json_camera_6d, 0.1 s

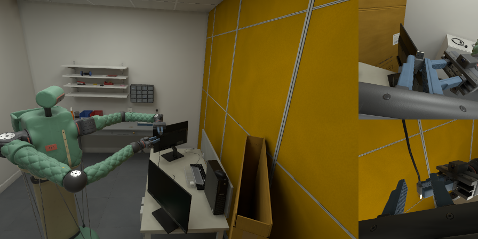R -186 160 1626, 77 -28 57, -63 -28 72, 40. L -155 108 1641, 18 55 -81, -98 2 -20, 15. Camera 1236, 4 -94 -33
{"right": {"position": [-0.186, 0.160, 1.626], "rotation": [0.038, 0.918, 0.396, -0.634, -0.284, 0.719], "gripper": 0.040}, "left": {"position": [-0.155, 0.108, 1.641], "rotation": [0.092, -0.835, -0.543, -0.979, 0.025, -0.203], "gripper": 0.015}}

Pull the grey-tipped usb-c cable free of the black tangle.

{"right": {"position": [-0.161, 0.153, 1.646], "rotation": [0.038, 0.921, 0.387, -0.629, -0.279, 0.725], "gripper": 0.036}, "left": {"position": [-0.154, 0.109, 1.641], "rotation": [0.092, -0.835, -0.542, -0.979, 0.024, -0.203], "gripper": 0.000}}
